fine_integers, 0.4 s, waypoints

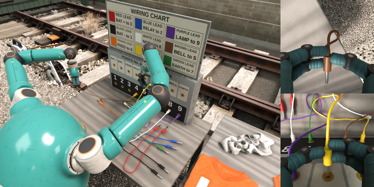R 591 -90 1046, -1 0 -100, -4 100 0, 4, tips 0 -11 128, 12 9 130, -12 12 130. L 436 380 938, -1 0 -100, 56 83 0, 4, tips 0 12 128, 12 -7 129, -12 -11 131. Base. Camera -146 -602 1705, 63 48 -62, 62 -79 1
59122,-9007,104630,596,-31357,71,444,0,-1126,12784,1151,891,12956,-1151,1166,13003,43577,38008,93785,-9164,-29970,22,422,0,1245,12844,1151,-698,12940,-1151,-1075,13075,0,0,0

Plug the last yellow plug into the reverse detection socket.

61705,-8995,104602,603,-32130,57,0,0,1024,11025,1151,-990,11731,-1152,-957,11615,43568,38029,93829,-9168,-29970,25,0,0,-1065,11012,1151,1193,11614,-1152,1099,11625,-7,-11,0
